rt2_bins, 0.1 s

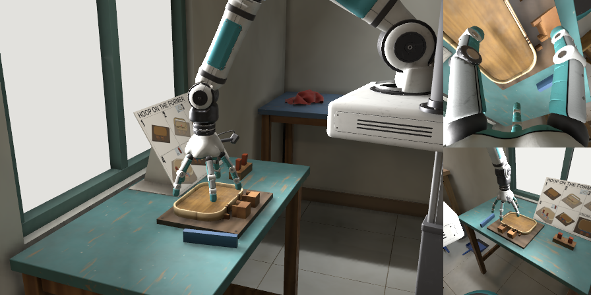R 521 167 106, 1 0 -100, -20 98 0, 158, tips 0 -90 147, 86 -28 147, 53 73 146, -53 73 146, -86 -28 147. Camera -183 1170 582, 52 -80 -29, -84 -54 -1

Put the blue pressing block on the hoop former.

0 117 143 129 128 128 132 0 128 128 128 128 128 128 128 128 128 128 128 128 128 128 128
